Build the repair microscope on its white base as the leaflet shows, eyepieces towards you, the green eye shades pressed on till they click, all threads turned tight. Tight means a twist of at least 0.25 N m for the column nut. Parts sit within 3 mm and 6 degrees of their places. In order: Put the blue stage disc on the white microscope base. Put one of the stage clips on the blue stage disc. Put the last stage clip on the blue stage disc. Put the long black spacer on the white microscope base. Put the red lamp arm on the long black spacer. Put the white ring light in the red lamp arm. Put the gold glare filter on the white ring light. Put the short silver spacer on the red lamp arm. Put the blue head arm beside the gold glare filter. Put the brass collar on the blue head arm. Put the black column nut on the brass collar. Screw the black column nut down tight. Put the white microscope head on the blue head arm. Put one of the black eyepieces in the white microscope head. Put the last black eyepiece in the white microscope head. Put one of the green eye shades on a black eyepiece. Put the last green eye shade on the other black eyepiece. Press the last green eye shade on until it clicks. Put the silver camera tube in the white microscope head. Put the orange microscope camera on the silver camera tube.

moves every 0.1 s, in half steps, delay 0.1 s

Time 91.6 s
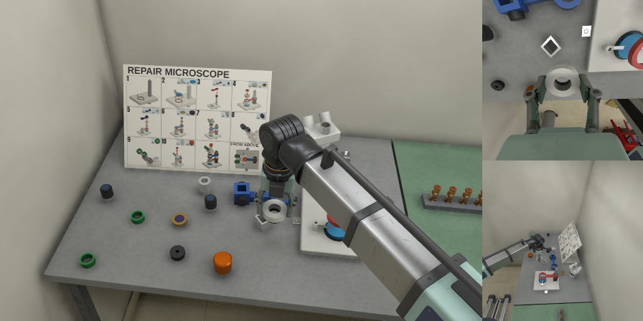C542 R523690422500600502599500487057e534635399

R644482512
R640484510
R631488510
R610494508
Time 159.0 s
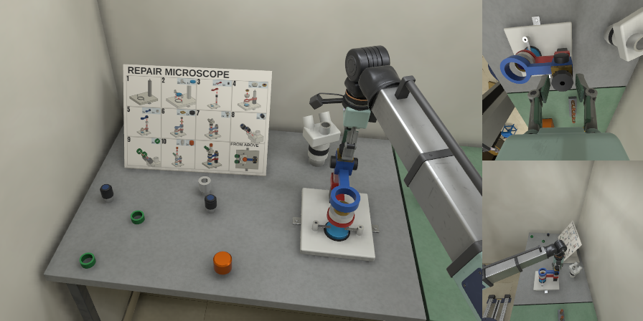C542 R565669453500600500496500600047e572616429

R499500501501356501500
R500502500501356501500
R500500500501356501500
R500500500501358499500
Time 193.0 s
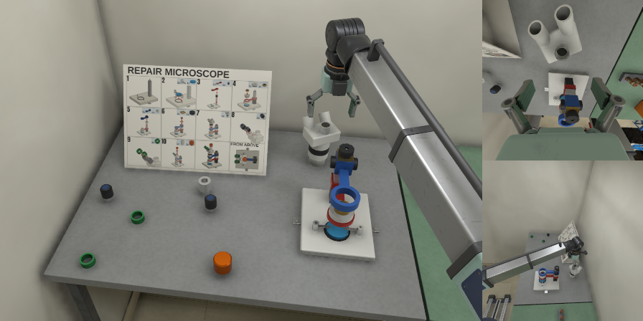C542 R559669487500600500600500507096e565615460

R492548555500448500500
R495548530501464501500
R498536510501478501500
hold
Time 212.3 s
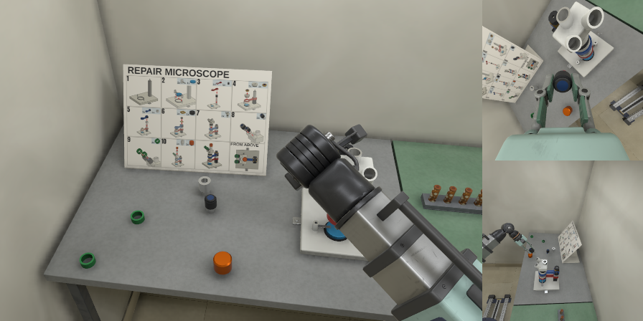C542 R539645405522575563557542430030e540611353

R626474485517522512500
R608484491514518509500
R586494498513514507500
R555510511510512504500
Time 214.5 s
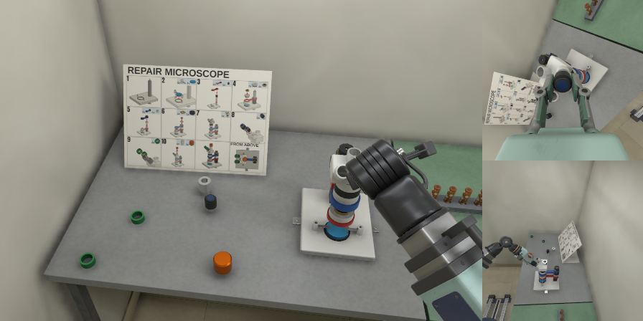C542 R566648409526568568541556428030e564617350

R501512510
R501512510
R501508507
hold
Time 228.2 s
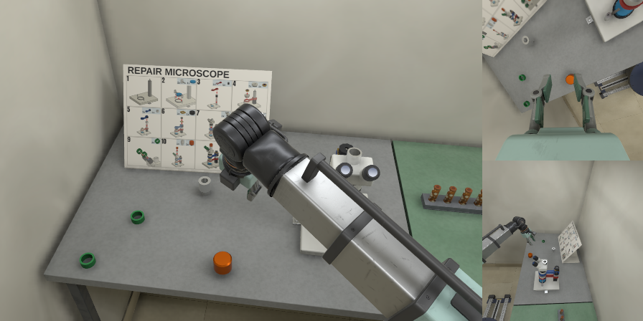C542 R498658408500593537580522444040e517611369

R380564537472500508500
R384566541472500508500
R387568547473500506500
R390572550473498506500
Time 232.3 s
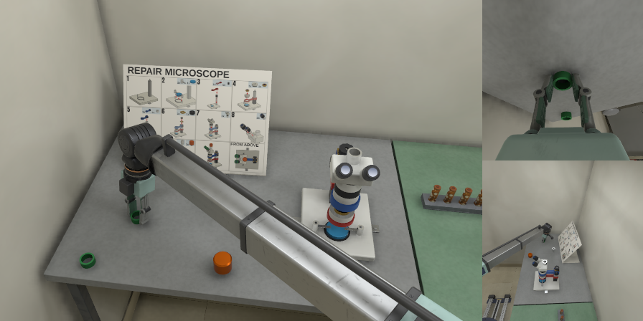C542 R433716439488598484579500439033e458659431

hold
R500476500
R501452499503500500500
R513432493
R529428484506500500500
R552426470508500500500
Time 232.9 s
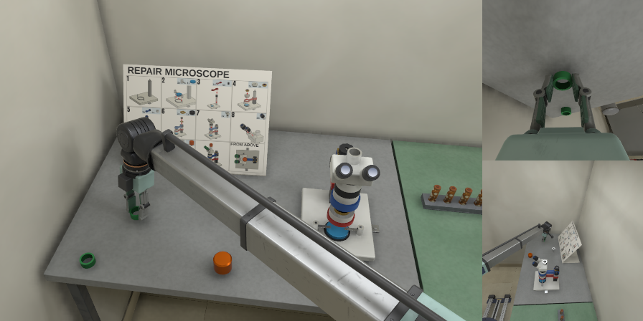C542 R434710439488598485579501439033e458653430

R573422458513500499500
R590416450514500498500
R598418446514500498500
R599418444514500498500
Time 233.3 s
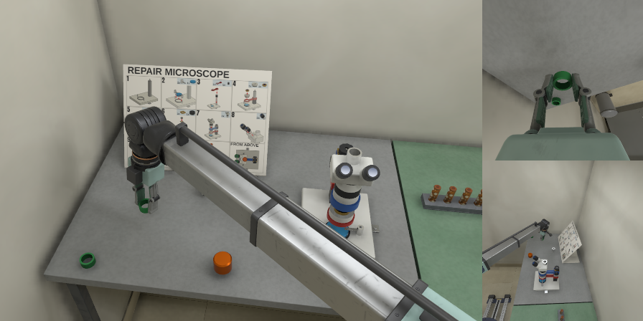C542 R446696432488599492579504439033e472638417

R599420444517500498500
R602420444517500498500
R603420446517500498500
R605422447517500498500
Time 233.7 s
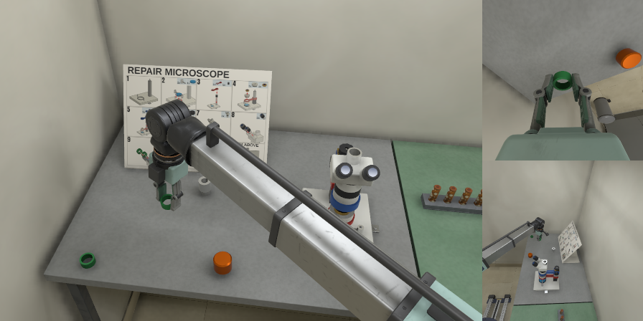C542 R460684424489599500580509440033e484630406

R605424447518500496500
R607428450520500498500
R610428453520500498500
R614432458520500498500
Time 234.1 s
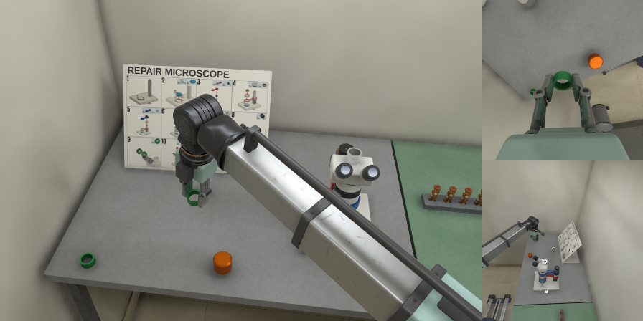C542 R478671416490599510580514441033e500619392

R617434460518498496500
R620438463520500495500
R622440466518500496500
R625442469518500496500
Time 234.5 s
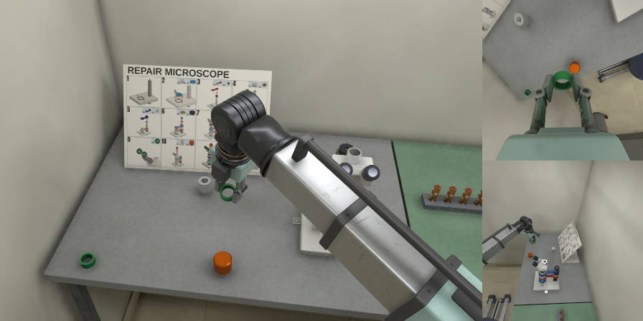C542 R499659408492597523580520444033e522609376

R627446473518500496500
R629452479518500496500
R631454483518500496500
R633458486518500496500
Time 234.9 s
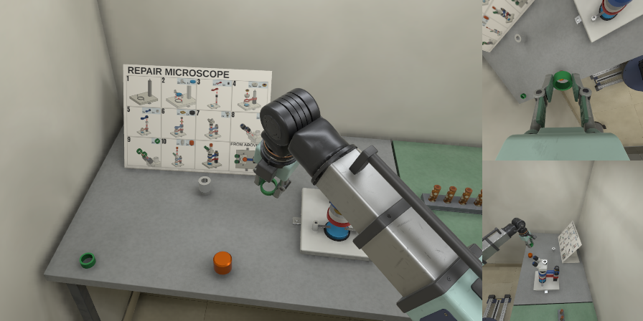C542 R517651404493595532581524446033e536605368

R635460488518500496500
R636464492518500496500
R635466493516500496500
R629468496514500498500
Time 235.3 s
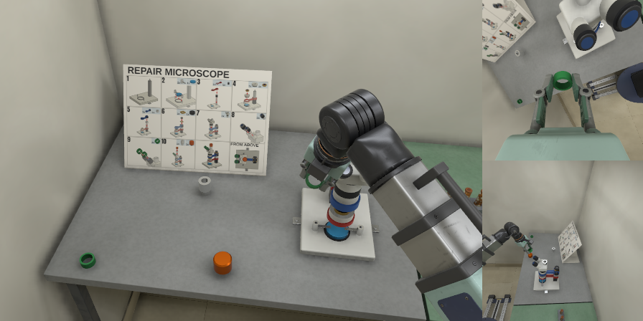C542 R540644402494591541581528449033e555602359

R619472497511500497500
R600482501511500497500
R578494506
R551510515506502497500
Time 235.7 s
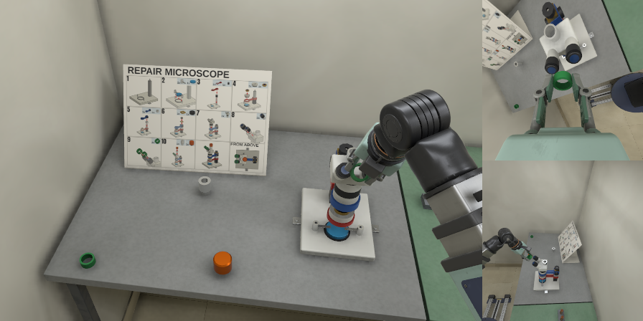C542 R560639402495588548582531451033e572600354

R526522522504502499500
R511522520
hold
hold
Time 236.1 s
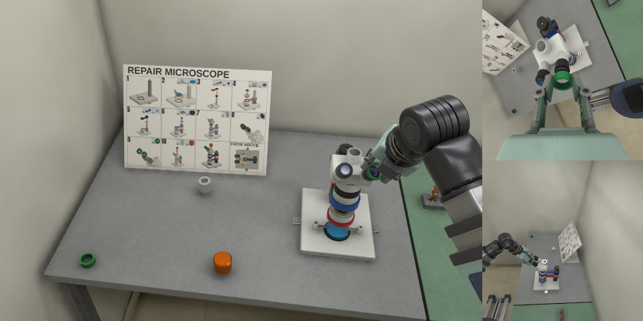C542 R566641404496586550582532452033e577603355

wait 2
R500504503
R497508506501502499500
R498510507
R500510508
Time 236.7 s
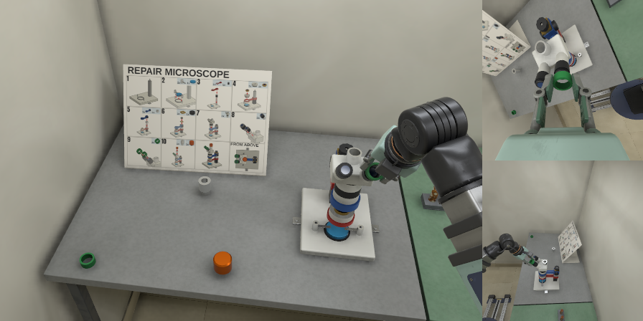C542 R566642405496586551581532452033e577604356

R501510510500502500500
R501510510
R498510510
R500510508
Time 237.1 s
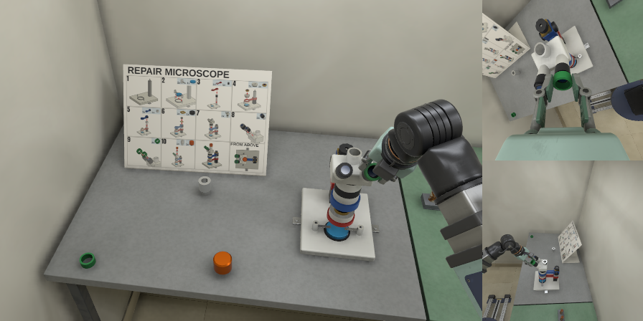C542 R566644407497586551581532451033e577606357

R500510508
R500514511
R500518514
R500520517
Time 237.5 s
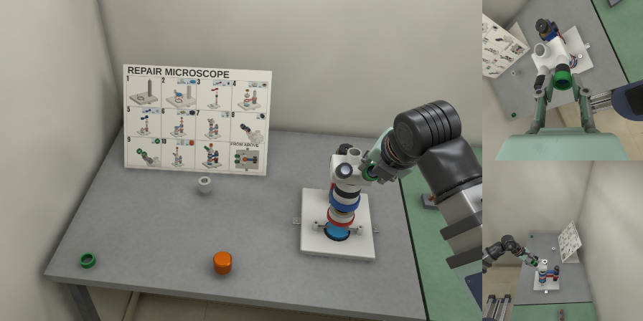C542 R566645407497586551581532451033e577606357

hold
hold
R498516513
R497512508
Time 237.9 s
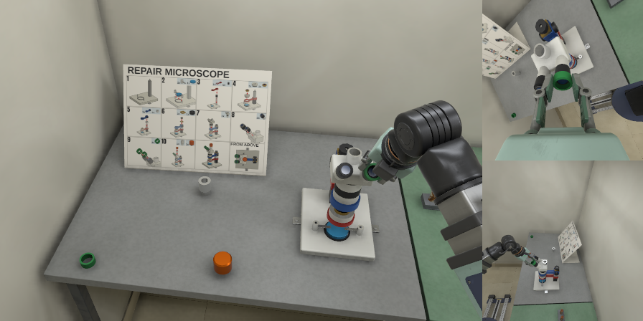C542 R567645407497586551581532451033e577606358

R497508506
R497504503
R497502500
R499500499
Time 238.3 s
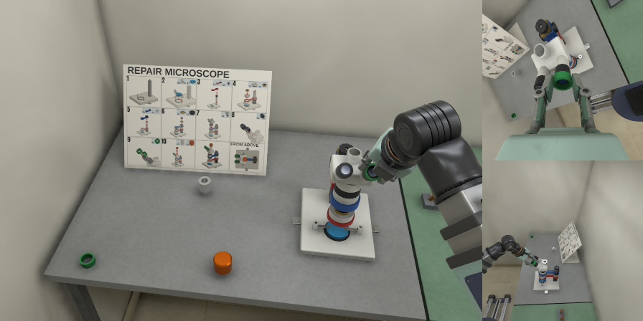C542 R566645407497586551581532451033e577606357

hold
hold
R500500500500500500511
hold
hold
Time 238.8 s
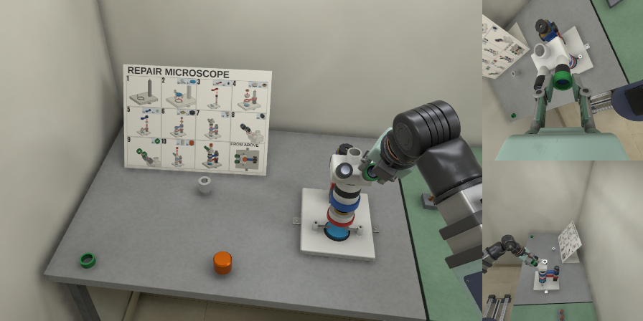C542 R566645407498586551581532451033e577606357

hold
hold
hold
R500480489499500501509
R498464477
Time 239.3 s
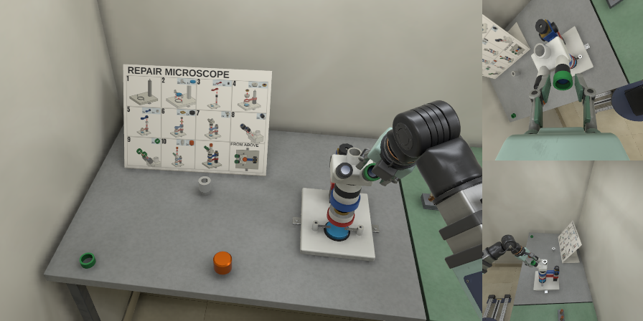C542 R566645407498586551581532451044e577606357

R489456471497500500500
R477466475
R445484486494500500500
R415502492494500500500
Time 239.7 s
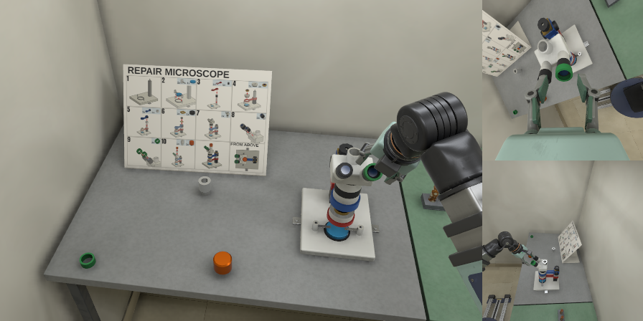C542 R565639404497586550581531450053e576601355

R384518497492500500500
R370528500490500498500
R363532504489500500500
R360534504487500501500
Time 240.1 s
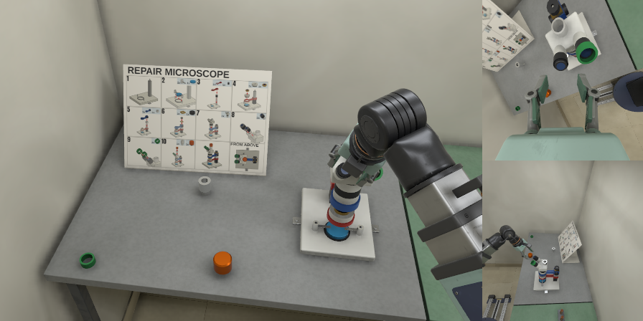C542 R549640403498588547581529449053e562601357

R361534505487500501500
R361536505487500501500
R361538505487500501500
R363542504487500501500
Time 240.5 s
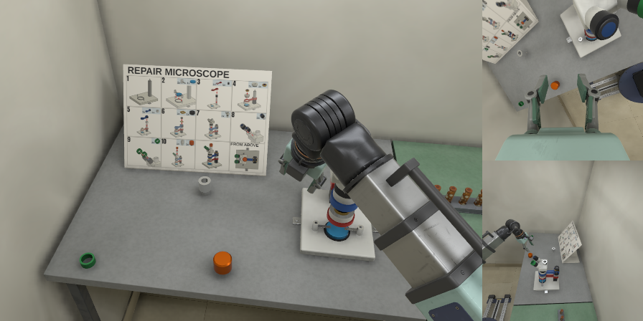C542 R526646404498591541581525447053e542603362

R363544504486500500500
R366546504486500500500
R366550504486502500500
R367552502487502501500
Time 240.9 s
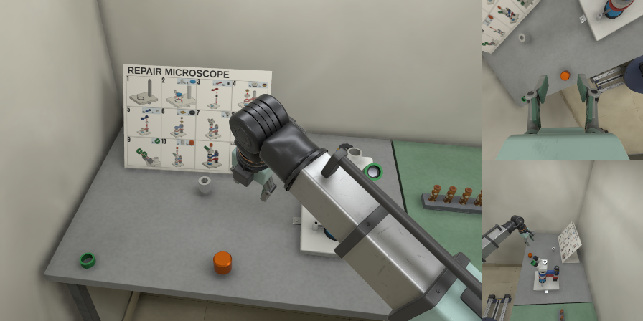C542 R503653404499594533581521445053e521607368

R367556502484500501500
R367556502484500501500
R370560502484500501500
R370562500487500501500
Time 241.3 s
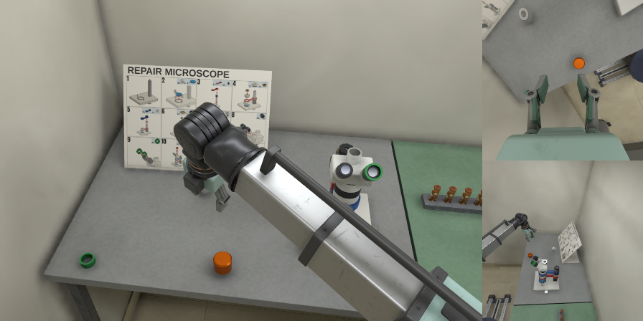C542 R482662405499597526580516443053e500613374

R373564500487500501500
R373566500487500501500
R374568501486500500500
R374570501486502500500
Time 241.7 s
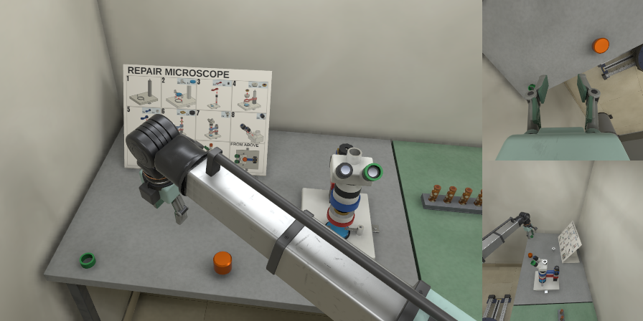C542 R460672405499598518580512441053e480620379

R376572500486502500500
R377572498487502501500
R378572500489500500500
R378574500489500500500
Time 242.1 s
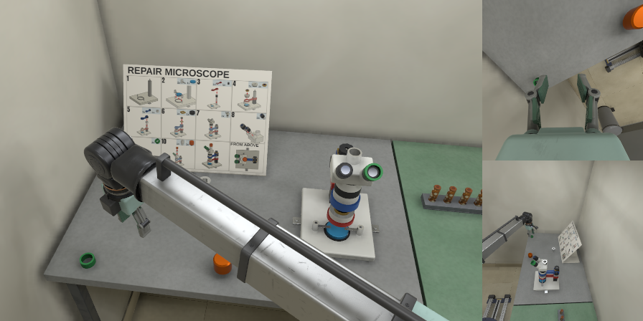C542 R440684405500599511580506440053e460630384

R380574501489500500500
R384576500490500501500
R398570500490500501500
R417566499
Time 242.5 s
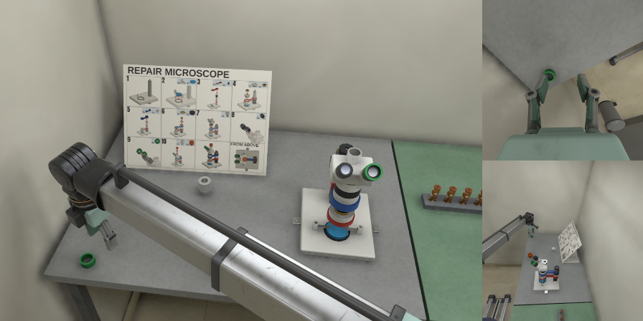C542 R420696405500600504580502439053e440640389

R448560500494500500500
R473552498
R492538500
R497518500499500501500
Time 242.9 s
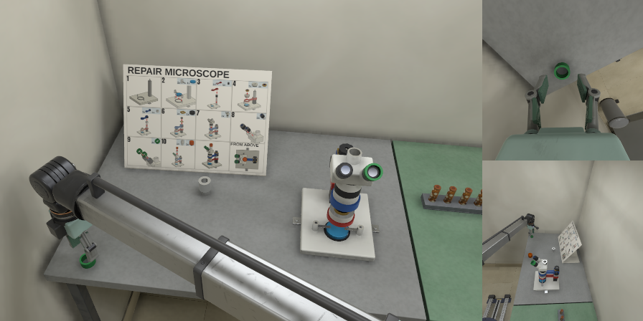C542 R409707405501600501580500439053e430650391

hold
hold
hold
R503516500
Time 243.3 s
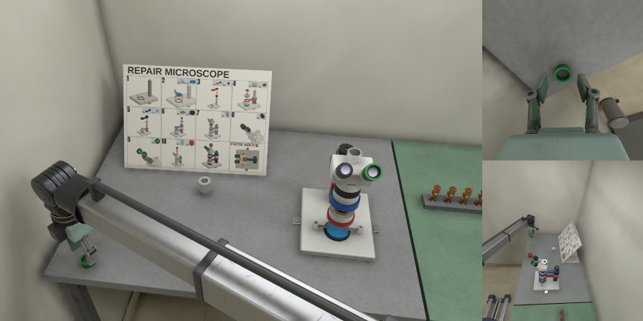C542 R409709405500600500580500439053e429652391

R503532500
R503542500
R500540500
R500526500
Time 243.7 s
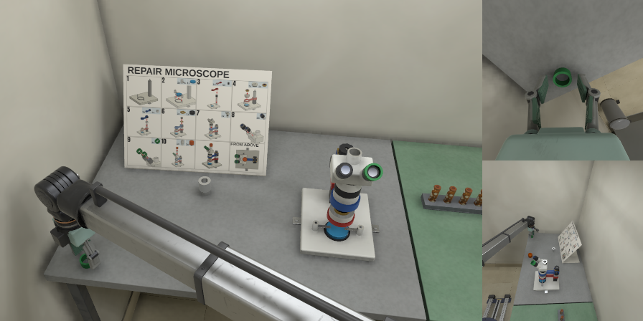C542 R409714405500600500580500439053e430655391

hold
hold
hold
R500500500500500500460
R500500500500500500460
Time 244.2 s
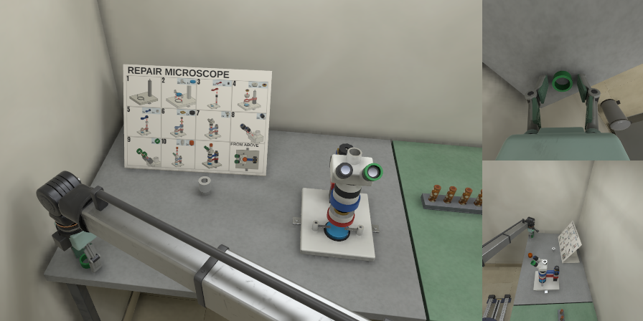C542 R409716405500600500580500439053e430658391

R500500500500500500460
R500500500500500500460
R500500500500500500490
R500500500500500500490
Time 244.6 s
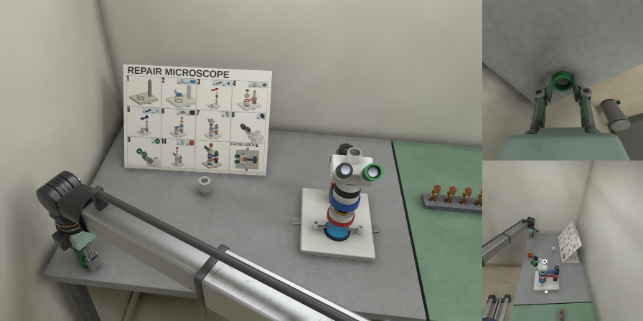C542 R409716405500600500580500439033e430658391

R500500500500500500490
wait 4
R500476500
R503454500501502499500
R514438500503502500500
R533436499506502500500
R562440499508504500500
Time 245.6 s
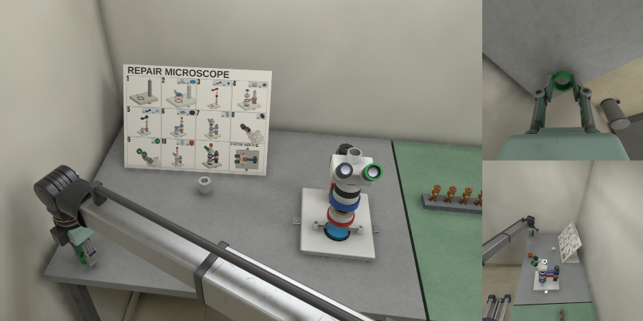C542 R409711405500600501579500439033e430653391

R591436497511504497500
R613434497514506498500
R623434496514506498500
R626436499516506499500
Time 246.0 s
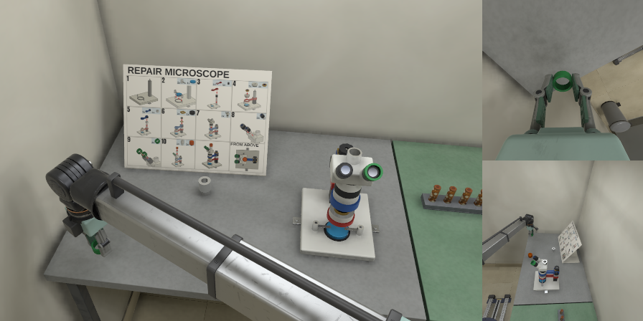C542 R422700405501600506578503437033e442644387

R626436499517506498500
R627438497517506498500
R627438497518506496500
R627438497520506498500
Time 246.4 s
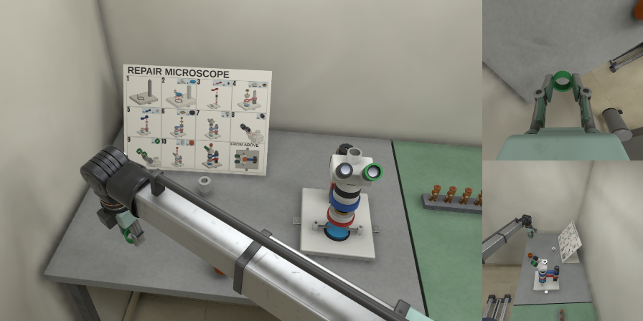C542 R442690404502599515576509435033e462635381

R627438497520508498500
R627438497520508498500
R627440497518508499500
R627440497518506499500
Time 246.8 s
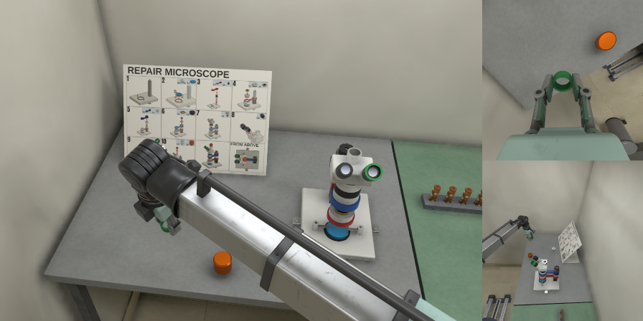C542 R464679404503597526573515434033e481627374

R627440497521506499500
R627438497521506499500
R627440497521508499500
R627440497521508499500
